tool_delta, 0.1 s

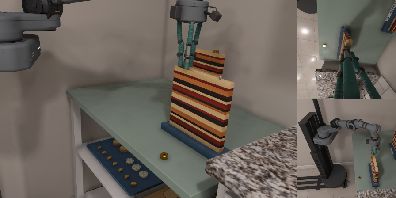R 136 180 875, 0 100 0, 2 0 100, 23. Base. Camera 442, 2 34 94, 100 -5 0

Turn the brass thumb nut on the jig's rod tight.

R500500500500500500510 B500500500
